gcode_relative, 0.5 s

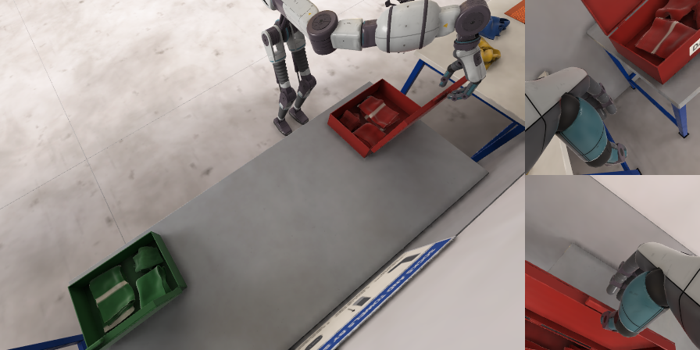R 957 -69 1238, -17 1 -99, 99 -1 -17, 30, tips 22 32 153, 30 83 155, 6 83 155. L 529 290 990, -10 4 -99, -97 22 10, 55, tips 21 -20 153, 30 -96 154, 6 -96 154. Base. Camera 1125 -996 1988, -38 20 -90, 59 80 -7

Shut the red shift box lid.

T1 G91 G1 X-3.2 Y-0.1 Z-23.4 A0.1 B0.2 C0.0 S30.1
T2 G91 G1 X0.0 Y0.0 Z0.0 A0.0 B0.0 C0.0 S55.6
